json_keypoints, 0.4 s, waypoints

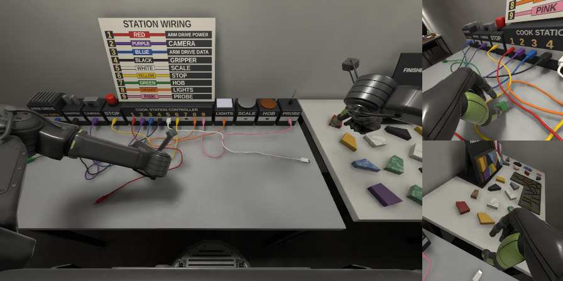R 479 -423 1025, 34 3 -94, 9 -100 0, 16, tips 15 25 124, 15 68 125, 6 44 74, -10 40 66, -21 39 59. L 478 248 860, 43 6 -90, -39 -88 -25, 8, tips 15 -31 125, 16 -63 126, 6 -44 75, -10 -41 66, -21 -39 60. Base. Head 0 51. Camera 99 -1 1414, 62 0 -78, 0 -100 0
{"right": {"points": [438.2, -427.2, 1137.2, 477.9, -405.4, 1024.6, 480.9, -441.1, 1024.5], "thumb": [15.2, 25.1, 123.8], "index": [15.4, 68.4, 125.4], "middle": [6.1, 43.6, 74.1], "ring": [-9.7, 40.4, 66.0], "little": [-21.0, 38.8, 59.4]}, "left": {"points": [426.2, 240.5, 967.6, 472.5, 235.9, 856.2, 483.4, 260.3, 863.1], "thumb": [14.9, -30.7, 124.5], "index": [15.6, -63.1, 125.8], "middle": [6.0, -43.5, 74.8], "ring": [-9.6, -40.6, 65.6], "little": [-21.3, -38.9, 60.0]}, "base": [0.0, 0.0, 0.000], "head": [0.002, 0.897]}

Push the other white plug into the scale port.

{"right": {"points": [437.7, -427.1, 1137.3, 477.4, -405.5, 1024.8, 480.5, -440.9, 1024.6], "thumb": [14.5, 25.6, 123.8], "index": [14.7, 68.0, 125.2], "middle": [6.1, 43.2, 73.7], "ring": [-9.8, 40.6, 66.0], "little": [-20.7, 38.8, 59.4]}, "left": {"points": [415.7, 215.8, 954.1, 471.6, 234.2, 848.6, 481.4, 256.5, 861.2], "thumb": [15.2, -30.3, 124.5], "index": [15.4, -63.6, 125.8], "middle": [5.8, -43.3, 74.1], "ring": [-9.6, -40.6, 65.3], "little": [-21.0, -39.2, 60.4]}, "base": [0.1, -0.7, 0.000], "head": [0.005, 0.897]}
